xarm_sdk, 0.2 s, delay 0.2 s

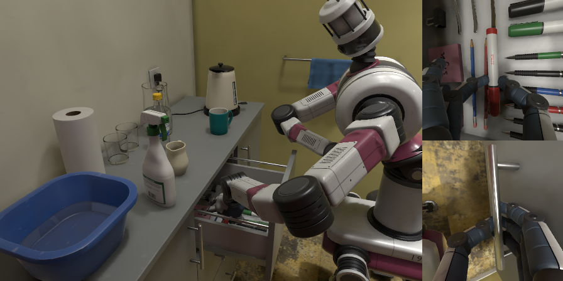R 367 171 74, 43 25 -87, 90 -1 44, 0, tips 0 0 142, 23 12 148, 0 11 148, -23 3 146. L 601 244 32, 24 -39 -89, -95 7 -29, 11, tips 0 17 145, 23 -77 146, 0 -12 147, -23 -77 146. Camera 316 1086 758, 34 -84 -43, -93 -36 -2
right.set_servo_cartesian([367.4, 171.3, 74.2, 153.2, -13.5, 95.9])
right.set_gripper_position(0)
right.move_thumb(0.0, -0.2, 141.9)
right.move_index(23.0, 12.1, 148.4)
right.move_middle(0.0, 10.9, 147.8)
right.move_ring(-23.0, 3.5, 145.5)
left.set_servo_cartesian([600.8, 243.9, 32.0, -161.9, -21.0, -100.7])
left.set_gripper_position(75)
left.move_thumb(0.0, 16.7, 144.9)
left.move_index(23.0, -76.9, 145.9)
left.move_middle(0.0, -12.1, 146.5)
left.move_ring(-23.0, -76.9, 145.9)

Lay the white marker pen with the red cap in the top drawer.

right.set_servo_cartesian([366.1, 172.2, 77.9, 153.1, -13.6, 96.4])
right.move_thumb(0.0, 19.6, 128.0)
right.move_index(23.0, -1.8, 143.0)
right.move_middle(0.0, -4.3, 141.6)
right.move_ring(-23.0, -5.2, 141.5)
left.set_servo_cartesian([600.7, 245.2, 20.9, -161.9, -21.0, -102.6])
left.set_gripper_position(3)
left.move_thumb(0.0, 7.1, 141.5)
left.move_index(23.0, -76.8, 145.9)
left.move_middle(0.0, 3.3, 140.1)
left.move_ring(-23.0, -76.8, 145.9)
